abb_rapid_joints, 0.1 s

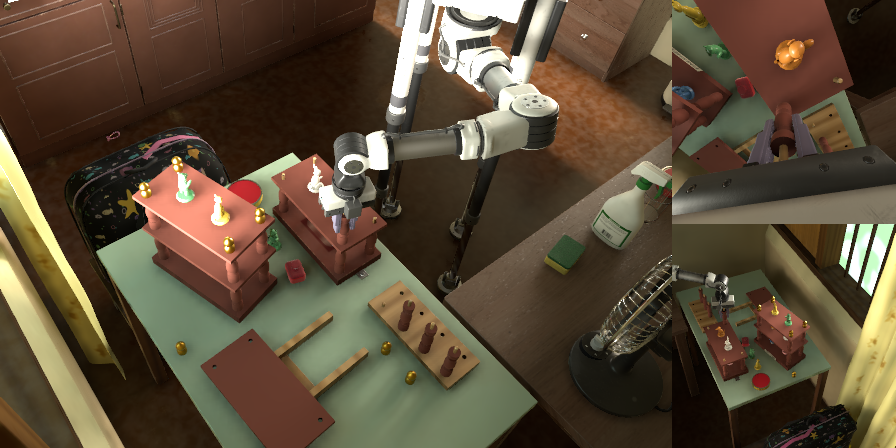R joints -36 104 95 104 -103 -82 -105, 719 -134 206, 0 0 -100, -63 78 0, 24. Torso joints 665. Base. Camera 1531 67 1276, -59 -16 -79, -33 94 5
MoveAbsJ [-36.4,104.2,94.8,103.8,-102.9,-82.0,-104.9], vmax, fine, tool0;
g_MoveTo 23.9;
Set_torso [664.5];
Set_base [0.0,0.0,0.0];

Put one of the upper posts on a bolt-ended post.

MoveAbsJ [-36.5,104.1,94.6,103.7,-103.2,-82.1,-104.7], vmax, fine, tool0;
g_MoveTo 41.9;
Set_base [-0.1,-0.2,0.0];
